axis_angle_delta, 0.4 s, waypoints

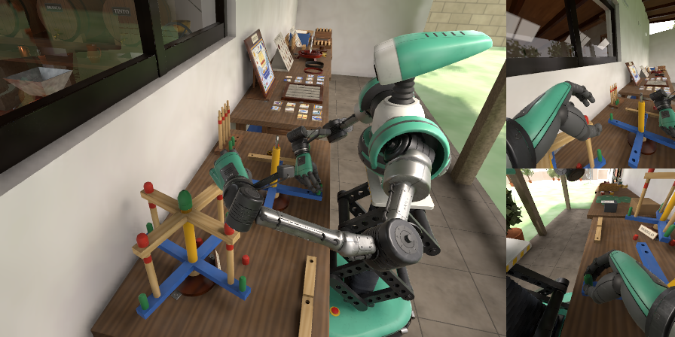R 249 57 99, -59 14 -79, 17 98 4, 10, tips 14 35 123, 24 60 125, 6 60 124, -10 43 56, -22 42 51. L 467 385 355, -1 -76 -65, -68 48 -56, 46, tips 15 -17 124, 24 -77 126, 6 -78 125, -10 -40 66, -22 -39 59. Base. Camera 317 978 774, 17 -81 -56, -98 -22 2

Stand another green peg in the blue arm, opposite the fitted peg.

right position: 0.2 0.0 1.0; rotation: -0.04 1.00 0.00 2.7; gripper: 0.0; thumb: 0.1 1.6 -0.6; index: -0.2 -0.8 -0.3; middle: 0.0 -0.7 -0.3; ring: 0.0 -0.1 0.0; little: 0.1 -0.1 0.0
left position: 0.0 0.0 0.0; gripper: 4.6; ring: 0.0 0.0 0.0; little: 0.0 0.0 0.0
base: 0.0 0.0 0.0
